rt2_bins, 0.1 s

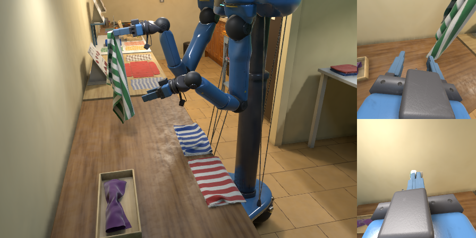R 604 0 1323, 99 0 -10, 0 -100 0, 2. L 494 219 1073, 84 -39 -38, -42 -91 0, 60. Base. Camera 602 1481 1540, -17 -89 -42, -98 20 -2

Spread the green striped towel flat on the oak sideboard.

0 128 128 128 128 128 128 249 128 128 128 128 128 128 92 128 128 128
